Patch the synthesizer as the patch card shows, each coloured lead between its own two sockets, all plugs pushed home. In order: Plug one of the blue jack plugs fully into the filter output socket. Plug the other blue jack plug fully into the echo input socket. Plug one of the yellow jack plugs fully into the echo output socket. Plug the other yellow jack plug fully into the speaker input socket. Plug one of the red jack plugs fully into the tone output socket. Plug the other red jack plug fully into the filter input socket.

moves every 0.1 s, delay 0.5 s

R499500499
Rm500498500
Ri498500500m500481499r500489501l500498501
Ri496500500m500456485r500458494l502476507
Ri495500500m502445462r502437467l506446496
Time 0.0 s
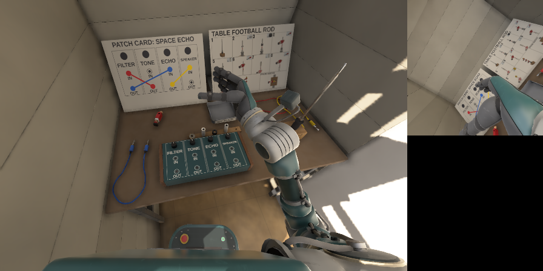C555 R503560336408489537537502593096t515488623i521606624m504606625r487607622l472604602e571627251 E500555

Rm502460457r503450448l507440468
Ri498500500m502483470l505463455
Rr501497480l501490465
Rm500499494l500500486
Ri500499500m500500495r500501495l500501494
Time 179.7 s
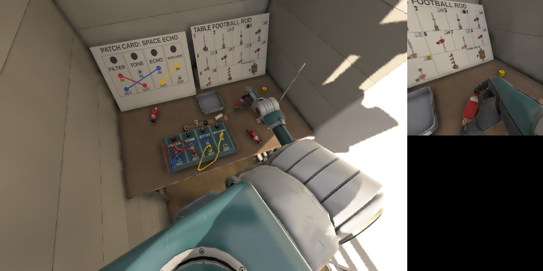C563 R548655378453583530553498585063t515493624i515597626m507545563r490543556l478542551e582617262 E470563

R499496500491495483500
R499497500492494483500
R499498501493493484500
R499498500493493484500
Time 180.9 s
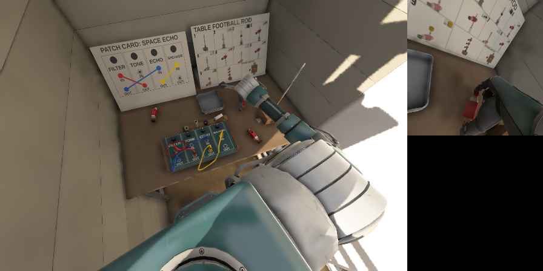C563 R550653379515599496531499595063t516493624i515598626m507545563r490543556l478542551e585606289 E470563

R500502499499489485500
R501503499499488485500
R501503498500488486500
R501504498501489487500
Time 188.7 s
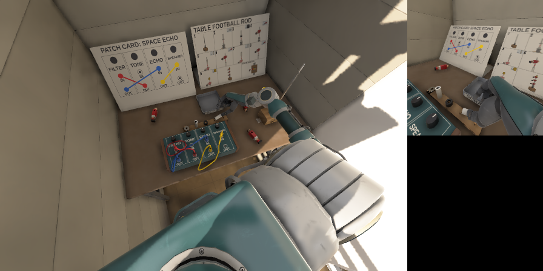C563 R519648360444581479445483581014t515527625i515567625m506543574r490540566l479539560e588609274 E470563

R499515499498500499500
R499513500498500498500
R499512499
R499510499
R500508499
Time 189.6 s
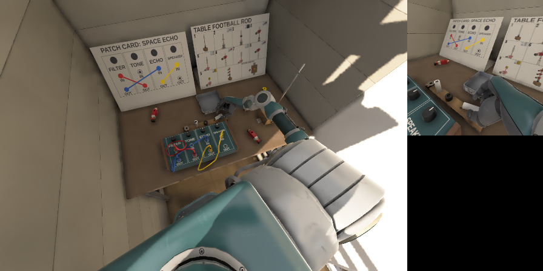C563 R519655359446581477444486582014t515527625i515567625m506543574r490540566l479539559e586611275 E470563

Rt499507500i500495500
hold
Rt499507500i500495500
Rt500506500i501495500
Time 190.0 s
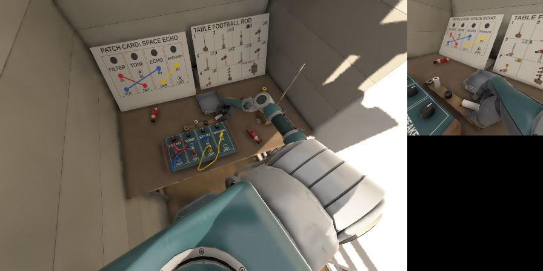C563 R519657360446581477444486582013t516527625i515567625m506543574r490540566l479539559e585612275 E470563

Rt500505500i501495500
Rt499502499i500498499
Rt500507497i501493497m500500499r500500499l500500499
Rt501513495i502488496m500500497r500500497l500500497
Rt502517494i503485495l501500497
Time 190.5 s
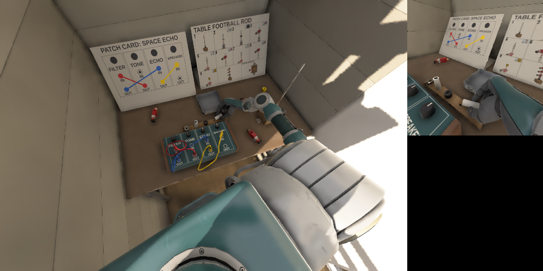C563 R519658359446581477444486582004t516534625i515562626m506543574r490540566l479539559e585612275 E470563

Ri502486495m500500497r500500497
Rt501511497i501491497m500500497r500500497l501501498
Rt500506498i500495498m500500497l501500498
Rm500500497r500500497l500500498
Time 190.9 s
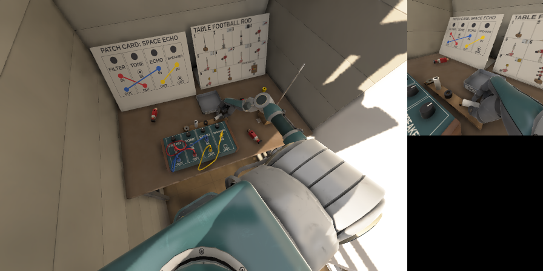C563 R519658359446581477444486582001t515535624i516560625m506543574r490540566l478539559e585612275 E470563

Rm500500497l500500498
Rt501507498m500500497r500501497
R499498499
R500495499m500501498l500501499
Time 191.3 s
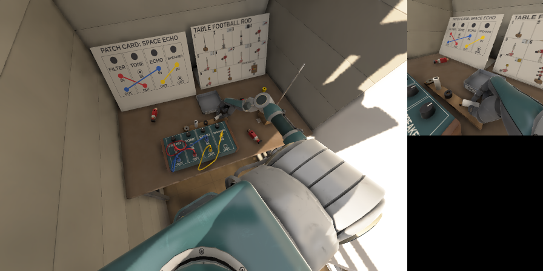C563 R519657360446581477444486582001t515536624i516560625m506544569r490540561l479540555e585612275 E470563

R500491498
R500487498r499501499
R499485497
R500487498
hold
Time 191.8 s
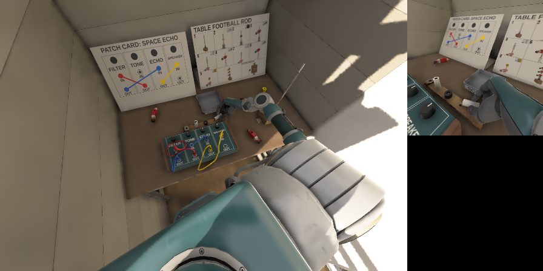C563 R519657359446581477444486582001t516536624i516560625m506544565r490541558l479540553e585612275 E470563

hold
hold
R499497499501500497500
R499495499503501494500
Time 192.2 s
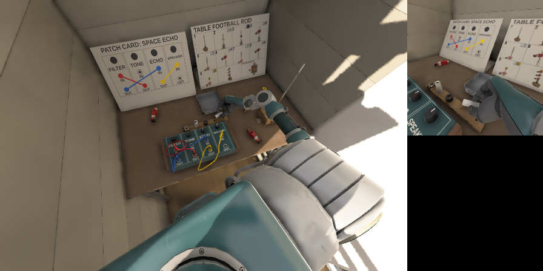C563 R519652359446581477444486582001t516536624i516560625m507545564r490542557l478541552e587610275 E470563

R499492499506502490500
R498491500508503487500
R497490500509503484500
R497491500509503483500
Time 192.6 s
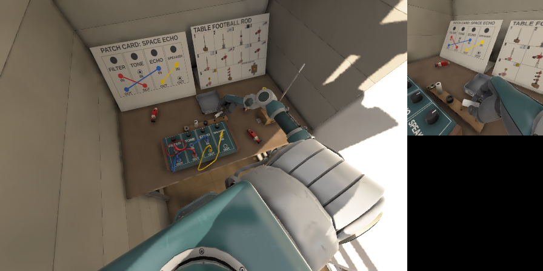C563 R519651359446581477444486582001t516536624i516560625m507545564r490542557l478541552e587610275 E470563

R496493499509504483500
R496494498509504483500
R496494498509505482500
R496495498509505482500
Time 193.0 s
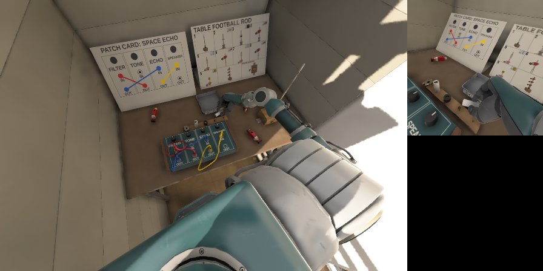C563 R519649360459590486444488582001t516536624i516560625m507545564r490542557l478541552e591606275 E470563

R495496498508506483500
R495497498508507483500
R495497498508507482500t502507498
R494498497507508482500
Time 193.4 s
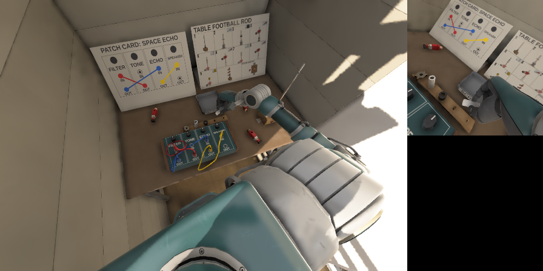C563 R519647360481598498446491584001t516536624i516560625m507545564r490542557l478541552e593603277 E470563

R493498496506509483500t501508497i501492498r500501499l500501499
R493499495506510484500t501507498i501494499
R493500495505511484500t500508498i501492498m500500499
R492501494504512484500t500506498i501494498
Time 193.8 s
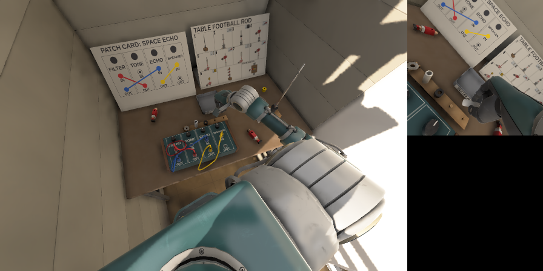C563 R518645360506599510452494587001t516536624i516560625m507545564r490542557l478541552e589607278 E470563

R492501494504513485500t500507498i501493498
R492502493503513485500t501508498i501492498
R492503493502513485500
R491505493502513485500
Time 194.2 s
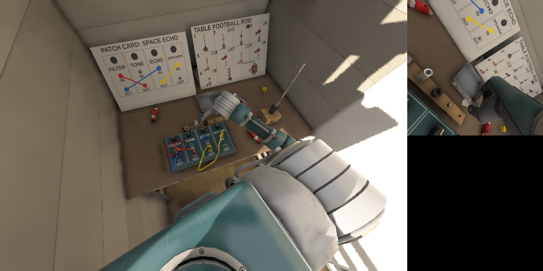C563 R516645359531594516462497592001t517536624i516560625m507545564r490543557l478542552e579614282 E470563

R492507493501512486500t500509497i501491497
R493508494501511487500
R495508495500508490500t501510497i502489497r500501499l500500499
R496507496500505492500t500510497m500501499e483506500
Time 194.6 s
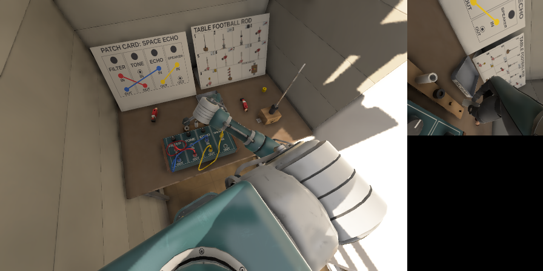C563 R514645357552584512479499598001t516536624i516560625m507545563r490543557l478542552e567620286 E470563

Rt500507498i501494498e491504497
Rt498496502i499503502m500499511r500497510l501497509
Rt499499502i500500502
Rt499501501i500498501
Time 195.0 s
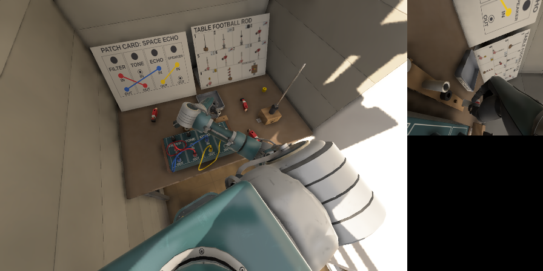C563 R512648354569572504495500600000t516541623i516555624m507545563r490543557l478542551e554624290 E470563

Rt500501499
Rt500508497i501491497m500500499r500500499l500500499
Rt501514495i502485494m500500497r500500497l501500497
Rt501513496i502487495
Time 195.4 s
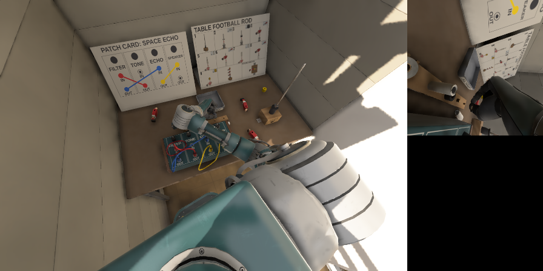C563 R512649354573569502497500600000t515541624i516555625m507544569r490541561l478539556e549625290 E470563

Rt501504499i501496498m500500497r500500497l501501497
R500497499500500502500t501502499i501498499l501501499
R502493501500501504500t501496500i500503500m500500501r500500501l500500501e501502496
R504489502500501508500t500490500i499509500m500500504e500504491
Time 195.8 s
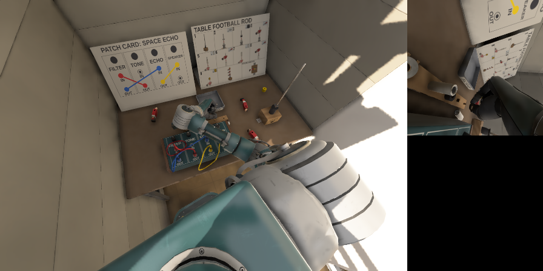C563 R512649354572569502497500600000t515542624i516552626m507544573r490540565l478539559e549625289 E470563

R506486503500501512500t500488500i499510500r500501503l500500503e503504488
R509486503500501516500t500491500i499508500r500500502l500500502
R512487503500501518500t500496500i499504500r500500502l500500502
R513490502500501519500
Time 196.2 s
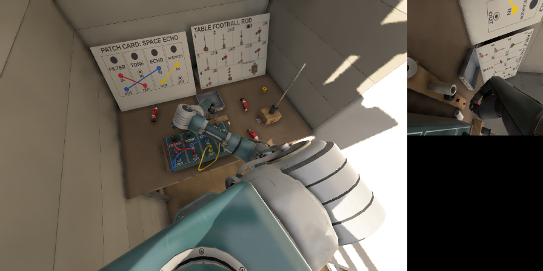C563 R512649354571570502497500600000t515542624i517553626m507544570r490540562l479540556e550625289 E470563

R512492502500501519500
R512493502500501519500
R513494501500501519500
R513495500501500519500
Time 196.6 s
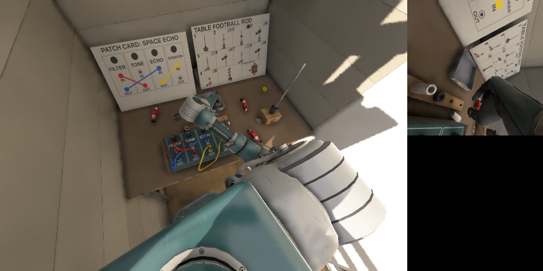C563 R514644355557582500499500600008t515530624i516563625m507544574r490541565l479539559e551626286 E470563

R513497499501500519500
R513498499500500519500
R512499499500500519500
R512500498500499519500e517497479
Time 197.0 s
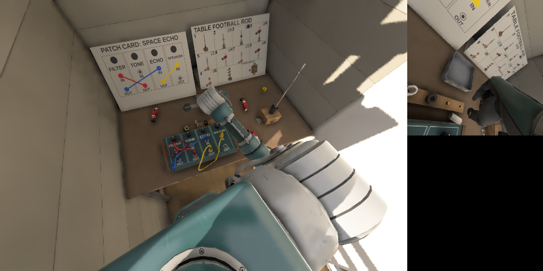C563 R518641357533594499500501600009t515530624i515564625m507544574r490541566l479539560e557626280 E470563

R512501497500499519500e520495479
R513502497500499519500e517495478
R512503496500499519500
R511505495500499519500
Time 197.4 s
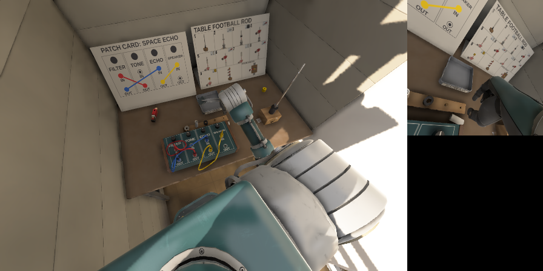C563 R523641357507600499501501600009t515530624i515564625m507544574r490541566l479539560e562627272 E470563

R510506494500499519500
R510508494500499519500
R509510493500498519500
R508513492500498518500
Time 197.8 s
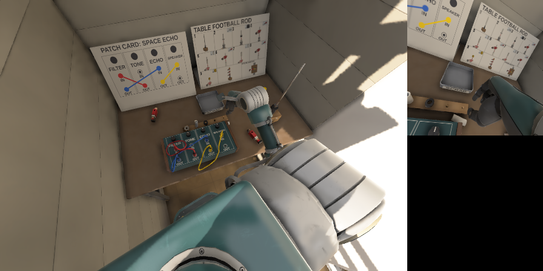C563 R527641356480598499499501600009t515530624i515564625m507544574r490541566l479539560e568625263 E470563

R507516492500498517500
R505517492499499514500
R502517492499499510500
R500512494500500506500
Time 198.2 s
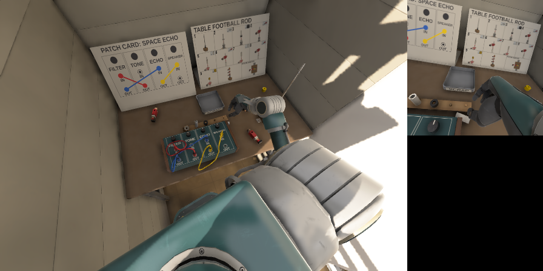C563 R530644354454589499498500600009t515530624i515564625m507544574r490541566l479539560e570625254 E470563

R499507497500500503500
R499501499
hold
hold
